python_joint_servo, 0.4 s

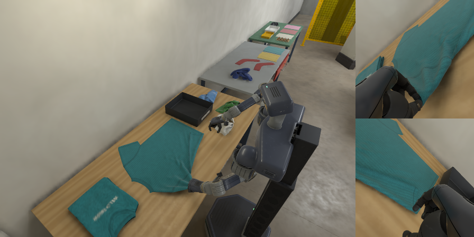R joints 66 96 -102 130 52 -59 68, 403 -182 953, 0 0 -100, 98 18 0, 26, tips 15 19 124, 15 75 126, 7 44 74, -10 40 66, -21 39 59. L joints 89 -31 -26 138 30 -91 -64, 302 286 873, 17 0 -99, -99 2 -17, 0, tips 16 -41 122, 16 -54 124, 7 -45 63, -10 -43 56, -22 -42 51. Torso joints 572. Base. Camera 11 873 1987, 44 -63 -64, -82 -57 0
right.servo_j([1.145, 1.667, -1.778, 2.277, 0.902, -1.026, 1.185])
right.gripper.move(0.026)
right.move_thumb(0.015, 0.019, 0.124)
right.move_index(0.015, 0.075, 0.126)
right.move_middle(0.007, 0.044, 0.074)
right.move_ring(-0.010, 0.040, 0.066)
right.move_little(-0.021, 0.039, 0.059)
left.servo_j([1.556, -0.542, -0.451, 2.403, 0.526, -1.580, -1.124])
left.gripper.move(0.000)
left.move_thumb(0.016, -0.041, 0.122)
left.move_index(0.016, -0.054, 0.124)
left.move_middle(0.007, -0.045, 0.063)
left.move_ring(-0.010, -0.043, 0.056)
left.move_little(-0.022, -0.042, 0.051)
torso.move(0.572)
base.move(0.000, 0.000, 0.000)

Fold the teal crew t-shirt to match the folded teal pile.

right.servo_j([1.145, 1.667, -1.778, 2.276, 0.902, -1.026, 1.185])
right.move_thumb(0.016, 0.019, 0.124)
right.move_little(-0.021, 0.039, 0.060)
left.servo_j([1.521, -0.229, -0.719, 2.438, 0.435, -1.744, -0.728])
left.move_thumb(0.020, -0.073, 0.104)
left.move_index(0.024, -0.022, 0.104)
left.move_little(-0.021, -0.041, 0.052)
